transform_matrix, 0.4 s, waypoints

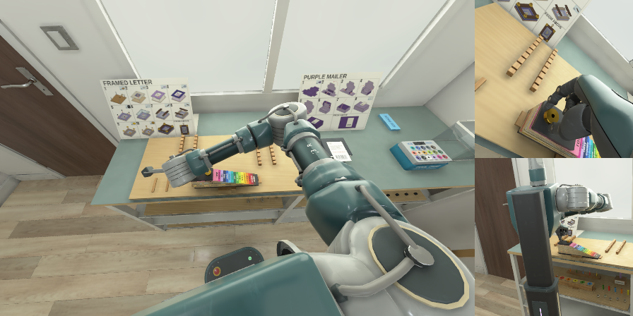R 473 48 897, 0 0 -100, 97 -25 0, 5, tips 4 32 125, 25 59 125, 7 45 69, -10 42 62, -21 40 56. Base. Head -18 56. Camera 121 -24 1467, 53 -17 -83, -31 -95 0
matrix: 0.254 0.967 -0.002 0.473 0.967 -0.254 0.001 0.048 0.000 -0.002 -1.000 0.897; gripper: 0.005; thumb: 0.004 0.032 0.125; index: 0.025 0.059 0.125; middle: 0.007 0.045 0.069; ring: -0.010 0.042 0.062; little: -0.021 0.040 0.056
base: 0.000 0.000 0.000
head: -0.319 0.977

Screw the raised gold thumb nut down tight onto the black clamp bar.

matrix: 0.255 0.967 -0.002 0.473 0.967 -0.255 0.000 0.047 -0.001 -0.002 -1.000 0.897; gripper: 0.000; thumb: 0.018 0.043 0.121; index: 0.017 0.051 0.121; middle: 0.007 0.045 0.068
